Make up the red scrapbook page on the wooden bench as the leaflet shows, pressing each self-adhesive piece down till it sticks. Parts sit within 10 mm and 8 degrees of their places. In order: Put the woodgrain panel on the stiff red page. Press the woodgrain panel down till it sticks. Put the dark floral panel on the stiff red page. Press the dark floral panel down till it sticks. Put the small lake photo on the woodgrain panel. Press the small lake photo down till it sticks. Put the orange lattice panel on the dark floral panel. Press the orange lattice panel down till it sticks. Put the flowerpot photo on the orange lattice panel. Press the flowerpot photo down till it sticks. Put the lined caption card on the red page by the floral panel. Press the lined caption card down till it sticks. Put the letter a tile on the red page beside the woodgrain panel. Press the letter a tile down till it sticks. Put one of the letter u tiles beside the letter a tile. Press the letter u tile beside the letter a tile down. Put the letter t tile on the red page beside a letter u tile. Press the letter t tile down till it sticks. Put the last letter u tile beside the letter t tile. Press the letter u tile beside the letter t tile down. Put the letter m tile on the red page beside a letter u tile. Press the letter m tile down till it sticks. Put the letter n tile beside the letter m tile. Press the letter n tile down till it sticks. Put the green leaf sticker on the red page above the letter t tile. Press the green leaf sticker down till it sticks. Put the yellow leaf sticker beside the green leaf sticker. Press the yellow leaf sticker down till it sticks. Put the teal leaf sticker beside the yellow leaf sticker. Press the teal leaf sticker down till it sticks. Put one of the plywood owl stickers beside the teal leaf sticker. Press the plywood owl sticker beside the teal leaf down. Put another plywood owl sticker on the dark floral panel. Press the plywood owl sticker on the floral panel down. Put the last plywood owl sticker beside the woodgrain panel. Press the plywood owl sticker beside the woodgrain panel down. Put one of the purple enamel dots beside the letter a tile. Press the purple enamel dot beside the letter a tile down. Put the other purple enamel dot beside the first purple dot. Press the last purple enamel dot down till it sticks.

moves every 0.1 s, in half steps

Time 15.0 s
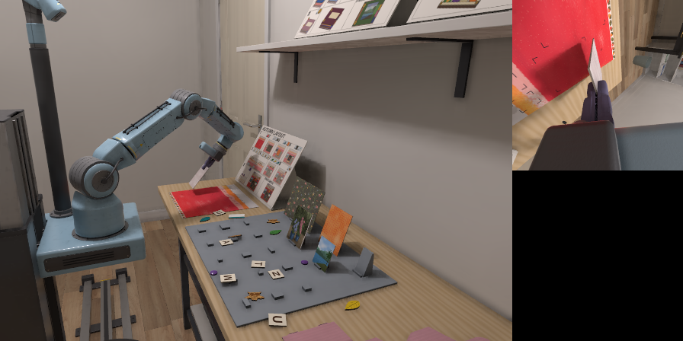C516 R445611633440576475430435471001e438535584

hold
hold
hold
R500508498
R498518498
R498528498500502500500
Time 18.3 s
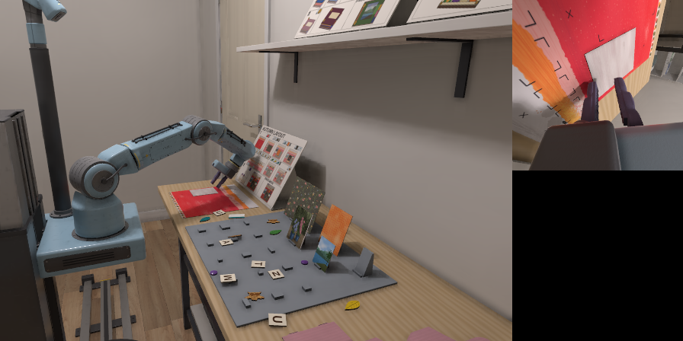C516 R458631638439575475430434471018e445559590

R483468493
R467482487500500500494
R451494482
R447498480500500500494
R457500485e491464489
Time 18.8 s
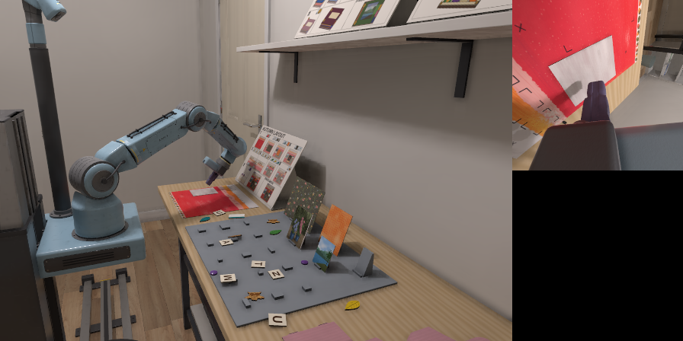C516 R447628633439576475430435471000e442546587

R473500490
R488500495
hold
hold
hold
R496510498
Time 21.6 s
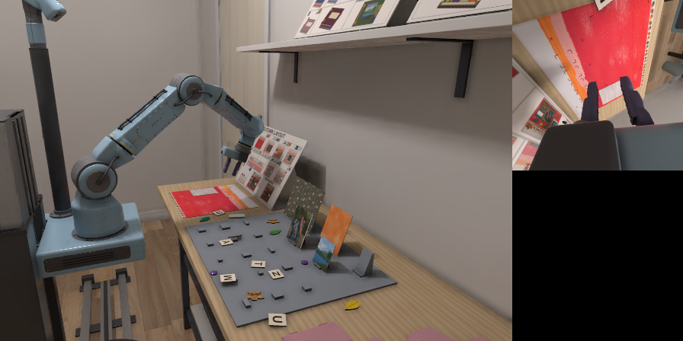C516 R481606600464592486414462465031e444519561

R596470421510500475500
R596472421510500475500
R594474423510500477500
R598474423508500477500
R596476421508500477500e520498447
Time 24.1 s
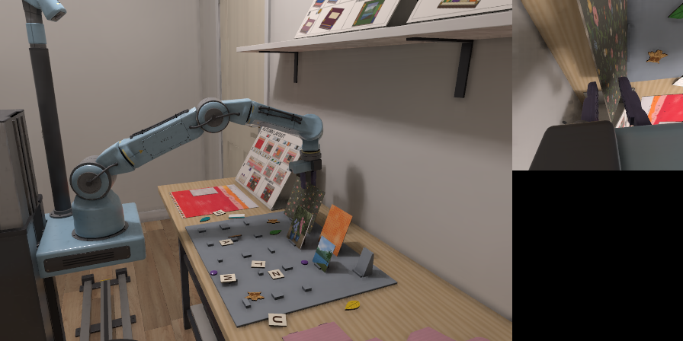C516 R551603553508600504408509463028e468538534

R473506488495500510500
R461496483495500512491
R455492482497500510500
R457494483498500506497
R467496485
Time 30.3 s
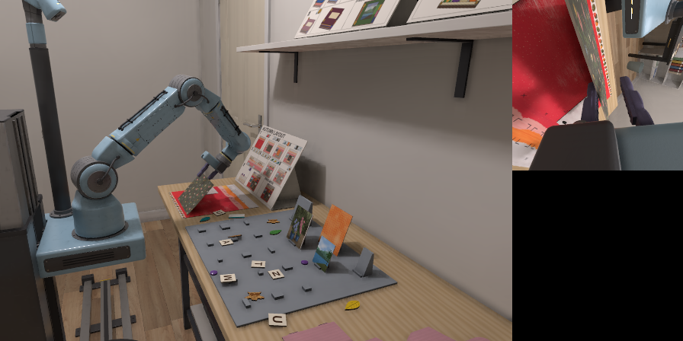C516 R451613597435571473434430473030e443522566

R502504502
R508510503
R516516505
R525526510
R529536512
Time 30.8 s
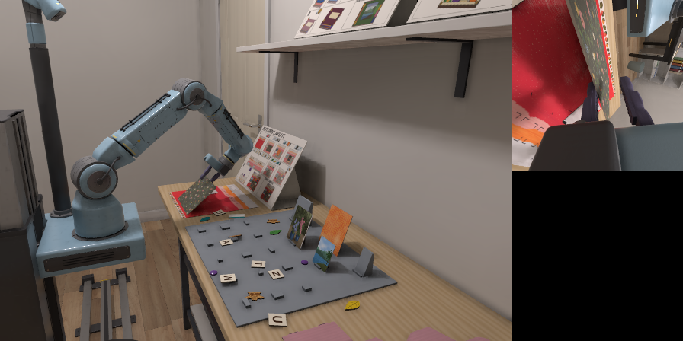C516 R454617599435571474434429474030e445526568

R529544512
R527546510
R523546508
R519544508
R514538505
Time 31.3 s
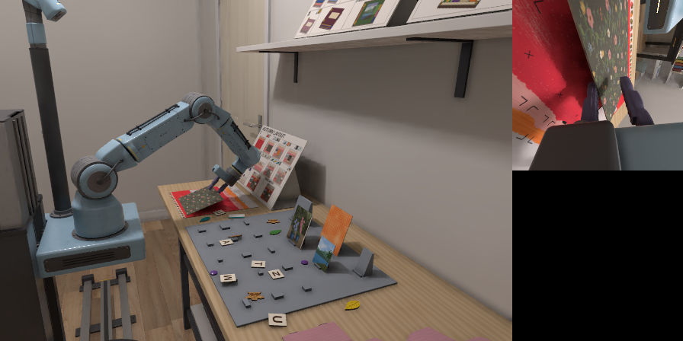C516 R461629601435571473434429474030e451538572

R510532505
R512520505
R513508507500500500497
R515496507
R514486505500500500489
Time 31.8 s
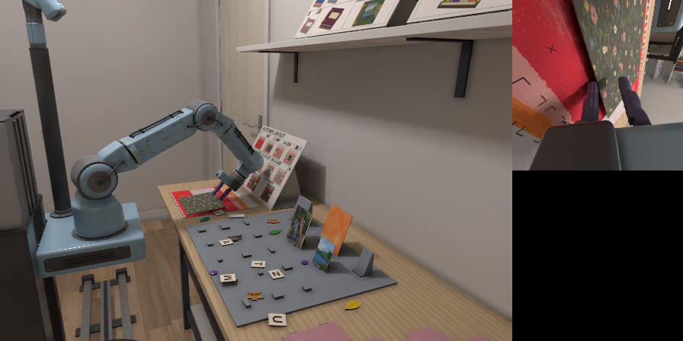C516 R464633603434571473434429474027e453543573

R506472500
R492464497500500500491
R469472488
R449490480500500500494e483458487
R438498475
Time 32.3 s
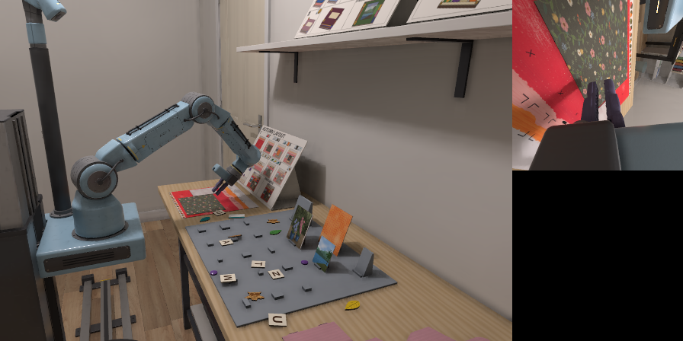C516 R459627601435571473434430473005e450535571

R438500475500500500495
R451500480
R471500488
R488500495500500502500
R496500498
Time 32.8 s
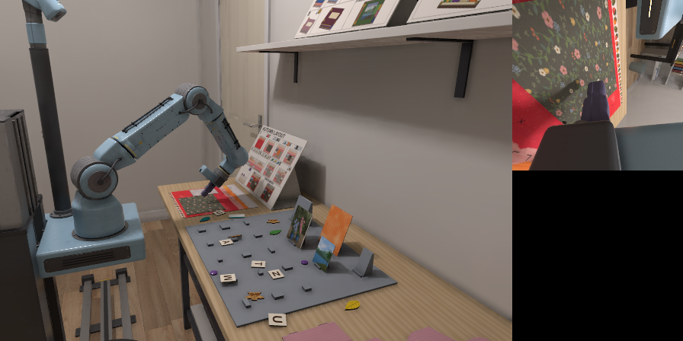C516 R448627596435571473434429473000e446529570

hold
R500500500
hold
R494508500
R488518497
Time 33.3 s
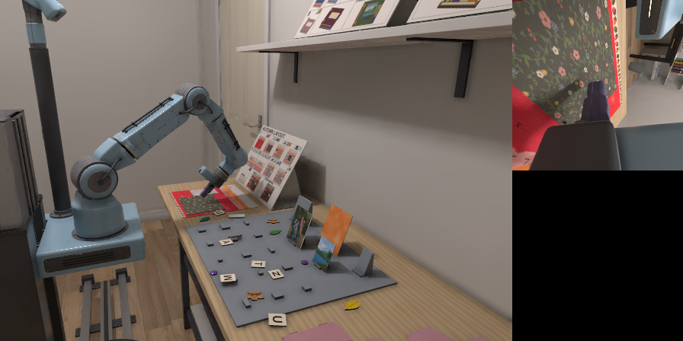C516 R447628596434571473435429473000e446529570

R484526495
R484530495
R490526497
R498520500
R500510500
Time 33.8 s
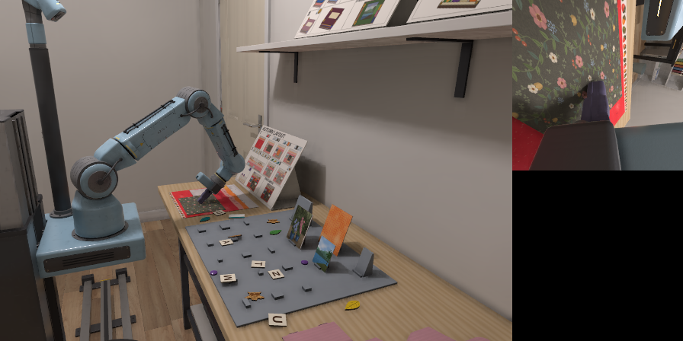C516 R445634595434570473435429473000e447532572

hold
hold
R500496500500500498511
R500484498500500498516
R507464492
R516448481
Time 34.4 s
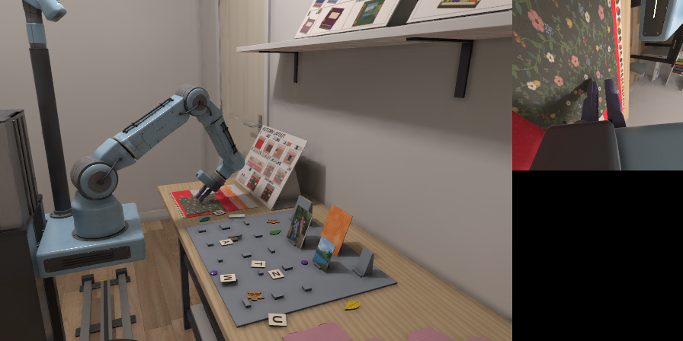C516 R445630595435571473434429474016e446529570

R533446458502500496500
R551450436505500490500
R565456419507500485500e499450436
R571464411508500481505e499456432
R577472408508500479500
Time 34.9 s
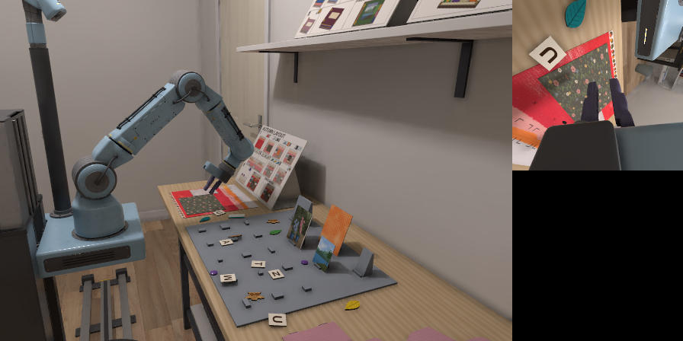C516 R460618577443579477427439470020e445516555

R578476406508500479505
R578480406508500477500
R578482406510500475504
R578486406510500475500
R578488406510500475500
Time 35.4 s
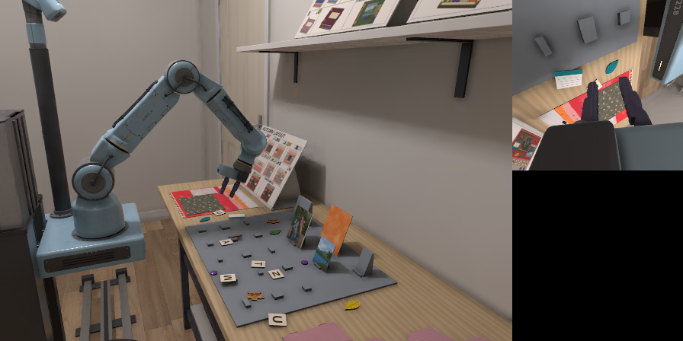C516 R481612551462591485416459466029e444509540

R580488406510500473500
R582488406510500473503e507492438
R580490406510500475500e511498437
R582492404510500473500e511502437
R580494406510500473500e513506439
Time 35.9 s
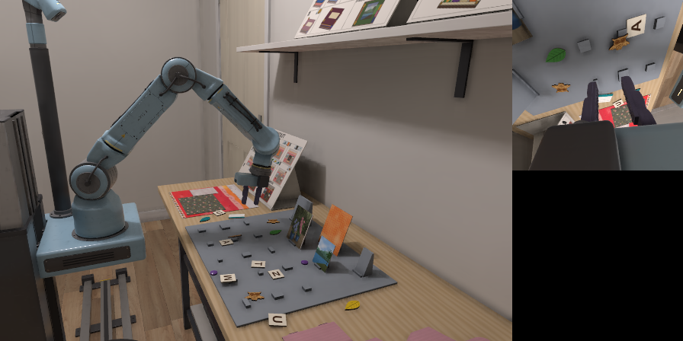C516 R503609525485599495408485463032e447508523

R579494408510500475500e515512437
R580496406510500475500
R580496404510500475500
R582498406508500477500
R581498408508500479500
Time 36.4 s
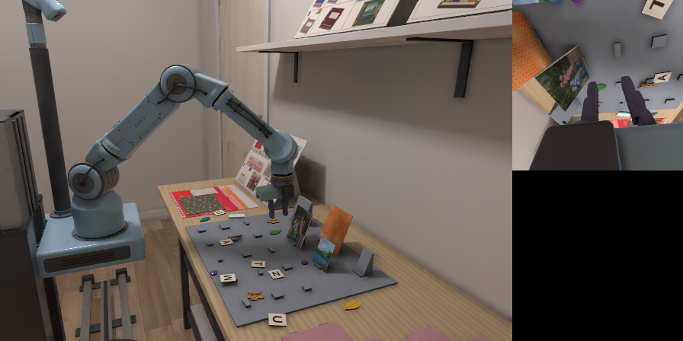C516 R526608499508600503408509462032e452514505

R575500412508500481500
R571504413507500483500
R562508429505500486500
R549508444505500490500
R531508466
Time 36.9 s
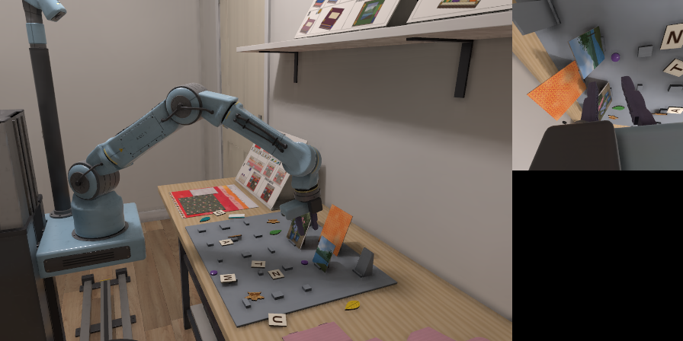C516 R543609478522597509410524463032e459526491

R518510479
R509508493
hold
hold
R510504505
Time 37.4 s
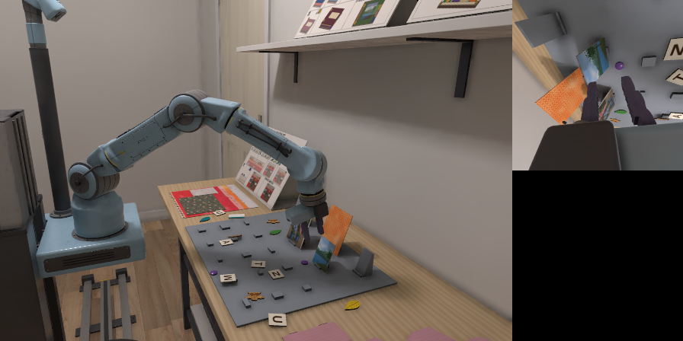C516 R545610475522597509410524463032e460529489

R522508506
R537516511
R545524514
R537536513
R521544508500500502495
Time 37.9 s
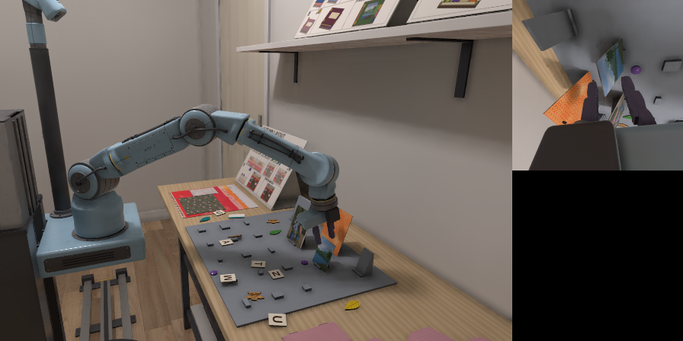C516 R554616478522597509410524463032e467540491

R502534498495500508500
R489522493493500513486
R473506490492500519500
R461502485490500523490
R465498485493500517500
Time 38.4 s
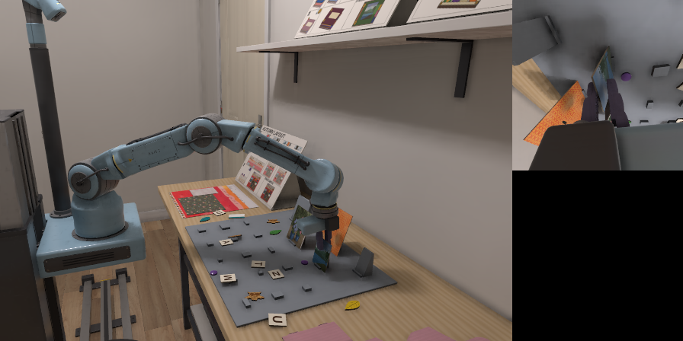C516 R550621476508600503408509462010e470545493

R475498490
R484500495
hold
hold
R502500500500500500490
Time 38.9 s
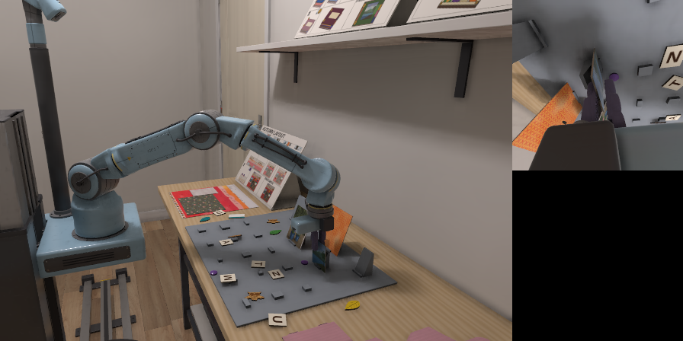C516 R546621474505600502408506462010e469542493

hold
R500500500
hold
hold
hold
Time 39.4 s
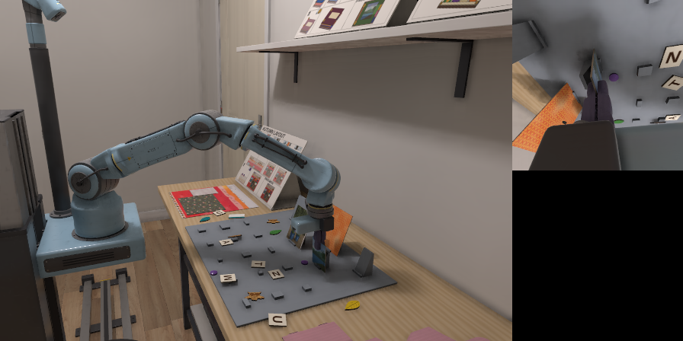C516 R546620474505600502408505462001e469543493

hold
hold
R502500500
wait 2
R502490500
R500478502
R493464511e488472501
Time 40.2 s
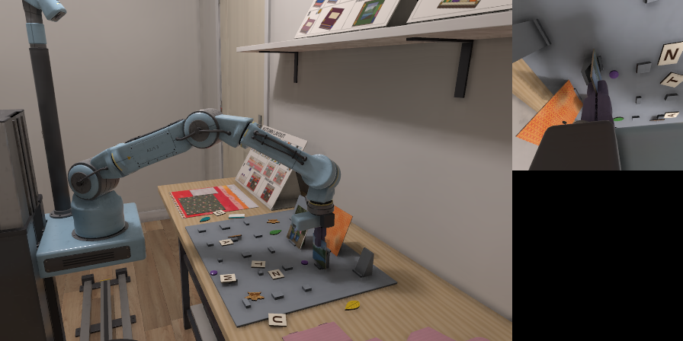C516 R546617475505600502408506462001e468541493

R484458527
R468458552498500504500
R452466576497500508500
R441474594495500512500
R436482599495500514500
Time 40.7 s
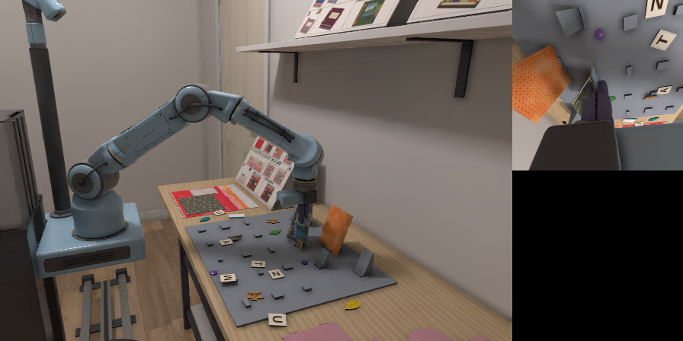C516 R534608493500600500408499462001e461526503

R434488605495500514500
R431492607495500514500
R434494605495500516500
R434496605493500517500e475474558
R433498607493500517500
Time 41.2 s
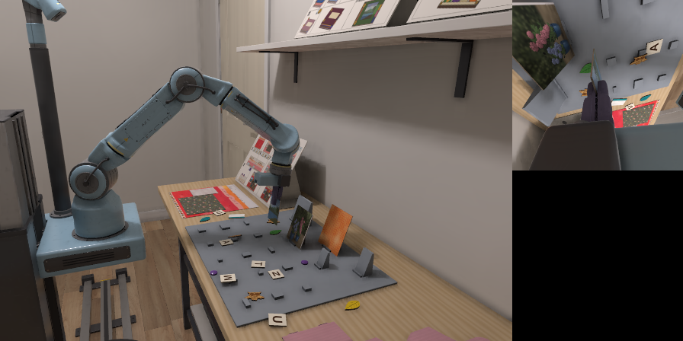C516 R516606522486599494409485462001e453514521

R433500607493500517500
R434502605493500517500
R432502605495500518500
R431502607495500518500
R433504607493500517500
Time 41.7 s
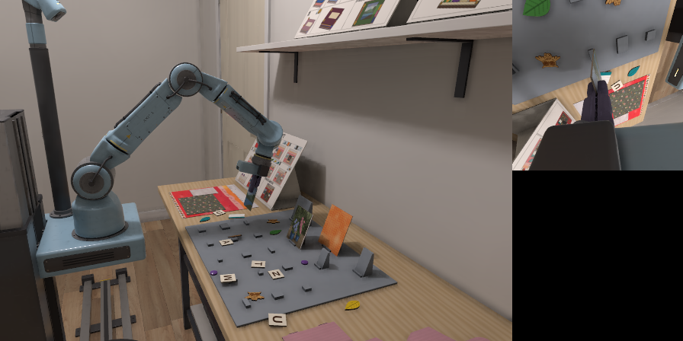C516 R497607551471595488412468464001e448512537

R433506607493500517500
R434506605493500517500
R434506605495500518500e494516552
R436506605495500518500e496520550
R434506605495500518500e494524556
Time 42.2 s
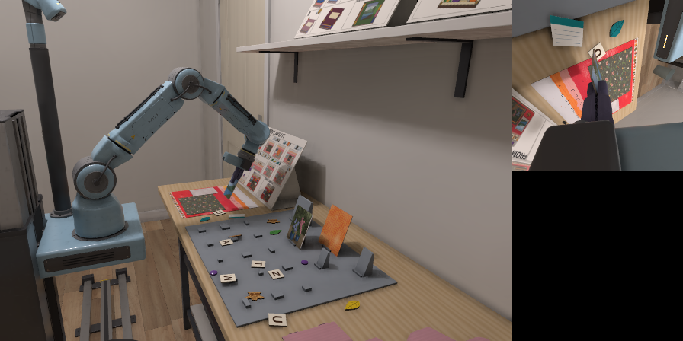C516 R479608580456588482419452466001e445515553

R433510607493500515500e493528560
R436510605495500516500
R436510605495500516500
R436512605495500514500
R433514607495500514500
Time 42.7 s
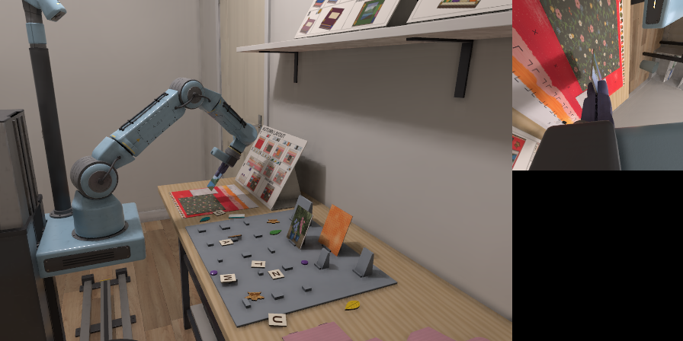C516 R461611609444579476427439470001e442524569

R436514601497500512500
R443516594497500510500
R452516580497500508500
R461516563
R475514542500500502500
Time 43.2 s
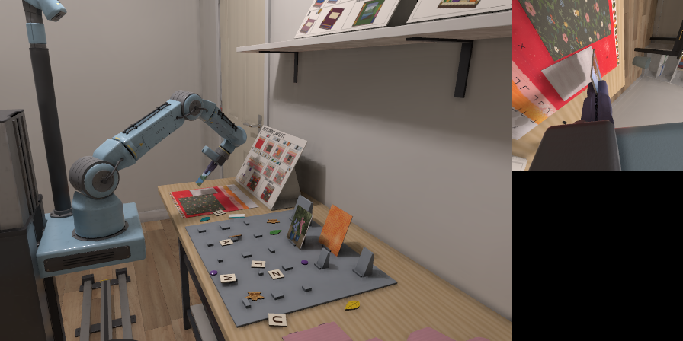C516 R447615630439575474431433471001e438536584

R486512523
R495508510
hold
hold
hold
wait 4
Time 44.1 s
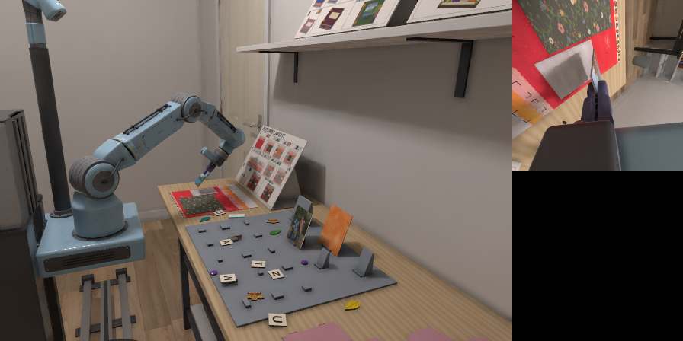C516 R446616632438574474431433471001e438538586

R500508500
R498516502
R498526504500502500500
R496530504
R498528502
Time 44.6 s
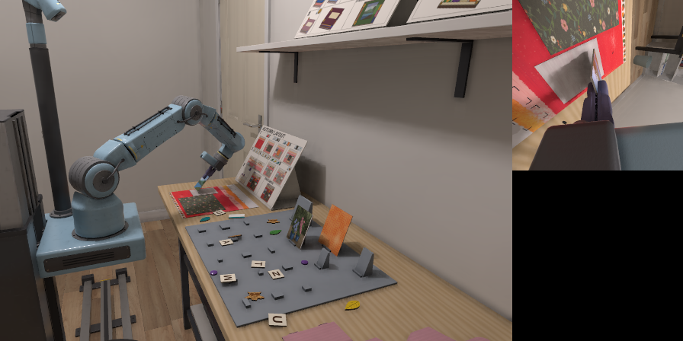C516 R445622633438574475431433472001e438541587

R500520502500500500524
R500512500
hold
hold
hold
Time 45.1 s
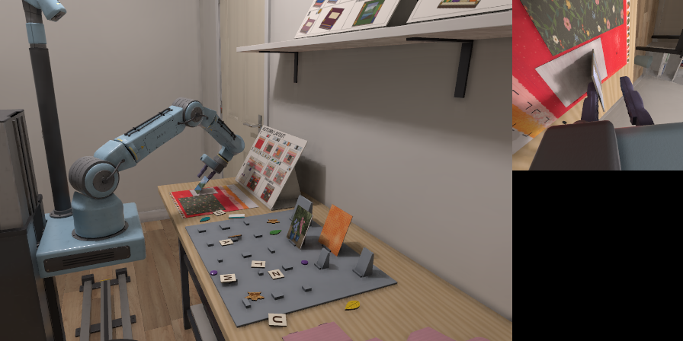C516 R445624633438574475431433472030e438543588

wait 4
R502502500
hold
R508508503
R515514507
R525524510
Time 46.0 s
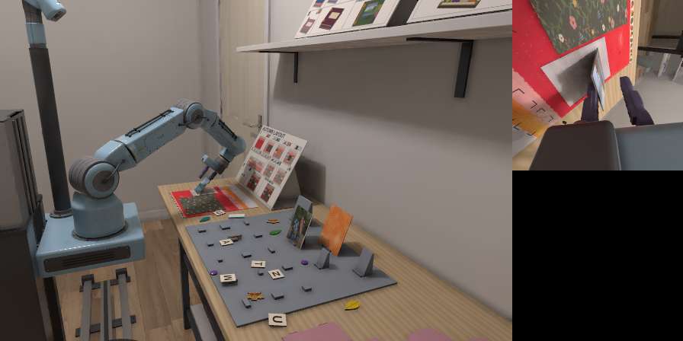C516 R447626634438574475431433472030e439545589

R529532512
R525534510
R519528510
R517514507
R517504507500500500496
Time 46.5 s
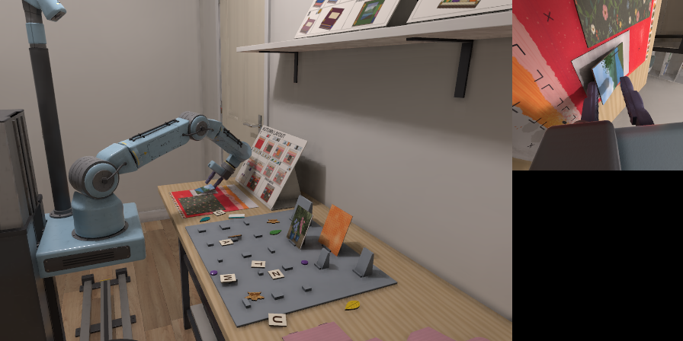C516 R453633636438574474431433472030e443556591

R514488505
R510478505500500500489
R500470500
R485470493500500500488
R465480485e491448483
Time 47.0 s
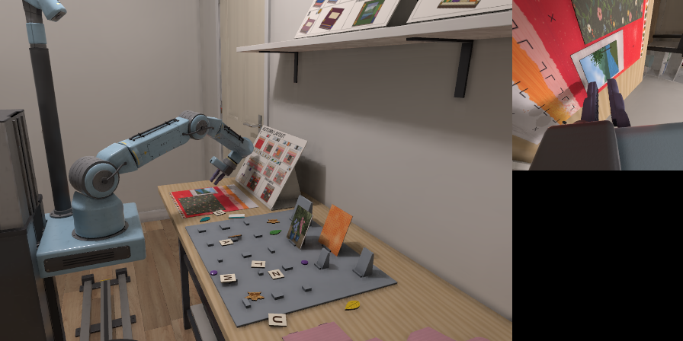C516 R454627636438574475431433472009e442553590

R453492480500500500491e489446485
R461500481
R475500488
R488502495
hold
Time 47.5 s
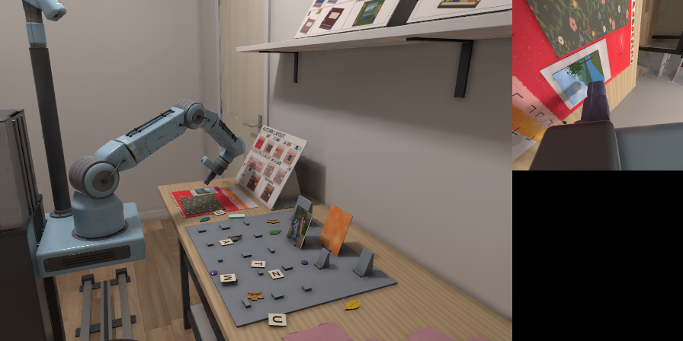C516 R446627633438574475431433472000e440544588

R498500500
hold
hold
R496510500
R492520501
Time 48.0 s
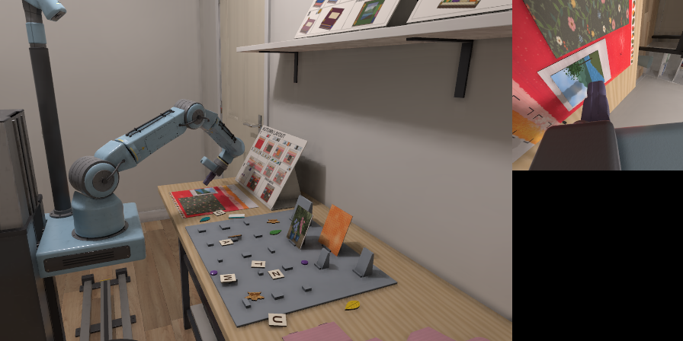C516 R445628633438574475431433472000e440544588

R490528501
R490528499
R494524500
R498518500
R500512500
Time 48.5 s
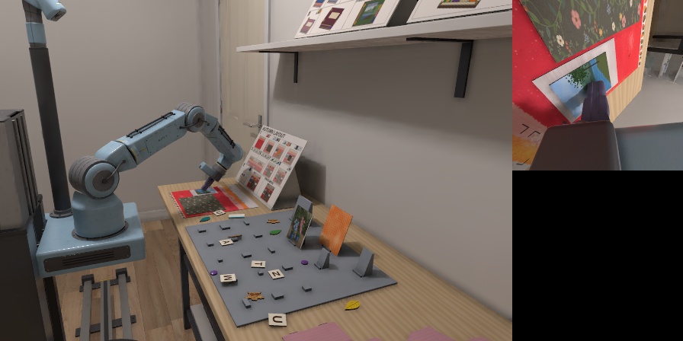C516 R443634633438574475431433472000e440547590

hold
hold
R500496500500500500511
R500484498500500500516
R507462490
R518446479502500498500
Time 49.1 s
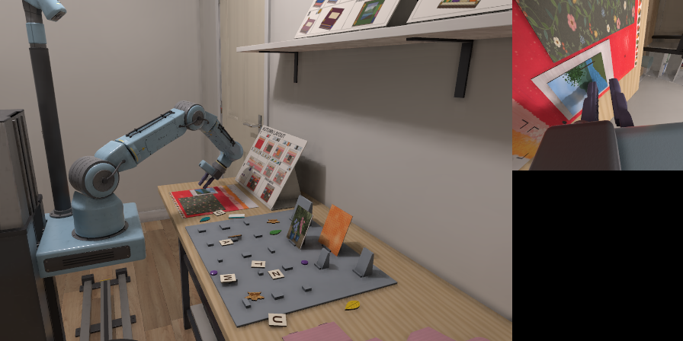C516 R444630632438574475431433472016e439545589

R539444457502500494500
R557448434503500488500
R571454417505500484500
R575460412507500483504
R581466408510500481500
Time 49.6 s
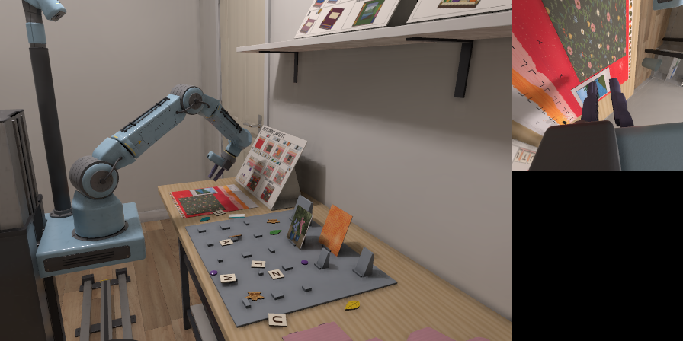C516 R459617614447582479424443469016e441528575

R582470406510500479507
R584474406508500477500e507454432
R584476406508500475511
R584478406510500475500
R584478404510500473503
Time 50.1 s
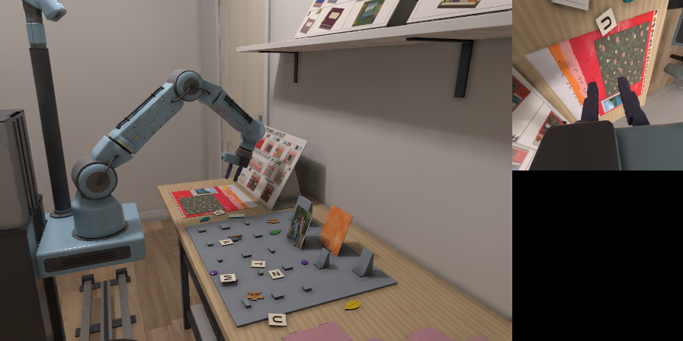C516 R482609589466593487414464465027e443516557

R586480404510500473500
R585482408510500473500
R586482406510500473500
R584482406510500473500
R586482404510500473500
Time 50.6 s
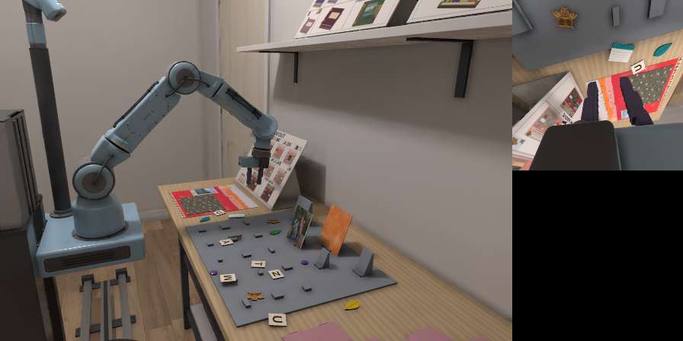C516 R506604563491600497408491462030e445510542

R586486404510500473503
R588486405510500473503e519502431
R586486404510500475500
R584488406510500475500
R585488408510500475500
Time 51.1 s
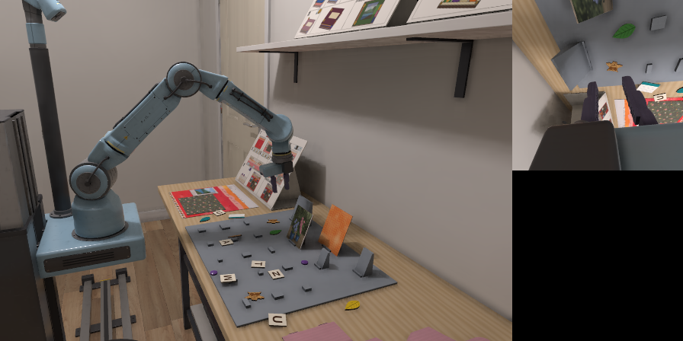C516 R529600537515599506409516463033e450511525

R588488405510500477500
R586490406510500479500
R581494410510500481500
R577496414507500483500
R568500427505500486500
